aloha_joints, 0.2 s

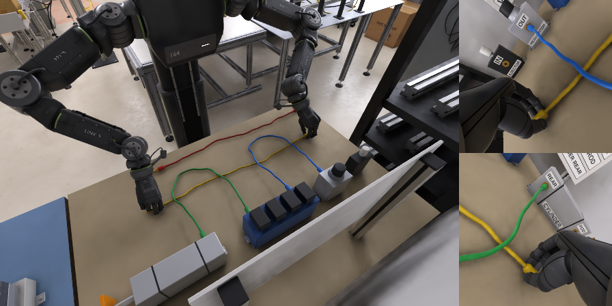R joints 64 70 -103 114 16 -53 77, 464 -330 854, 3 -19 -98, 100 -2 4, 9, tips 12 27 105, 20 49 106, 5 49 105, -8 34 51, -17 33 47. L joints 43 63 -77 113 16 -60 66, 478 289 853, 4 19 -98, -100 3 -4, 9, tips 13 -28 104, 20 -50 105, 5 -50 105, -8 -34 52, -17 -33 47. Torso joints 783. Base. Camera 879 -279 1505, -57 31 -77, 51 86 -4
[0.757, 1.106, -1.339, 1.980, 0.287, -1.047, 1.147, 0.11, 0.013, -0.028, 0.104, 0.020, -0.050, 0.105, 0.005, -0.050, 0.105, -0.008, -0.034, 0.052, -0.017, -0.033, 0.047, 1.120, 1.216, -1.795, 1.990, 0.286, -0.932, 1.341, 0.11, 0.012, 0.027, 0.105, 0.020, 0.049, 0.106, 0.005, 0.049, 0.105, -0.008, 0.034, 0.051, -0.017, 0.033, 0.047, 0.783, 0.000, 0.000, 0.000]

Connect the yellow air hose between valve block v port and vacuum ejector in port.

[0.773, 1.144, -1.325, 2.048, 0.319, -1.086, 1.137, 0.00, 0.015, -0.050, 0.095, 0.018, -0.038, 0.101, 0.005, -0.039, 0.100, -0.008, -0.034, 0.051, -0.017, -0.033, 0.046, 1.148, 1.261, -1.785, 2.057, 0.322, -0.964, 1.308, 0.00, 0.015, 0.051, 0.095, 0.018, 0.038, 0.101, 0.004, 0.038, 0.100, -0.008, 0.034, 0.049, -0.018, 0.033, 0.045, 0.783, 0.000, 0.000, 0.000]
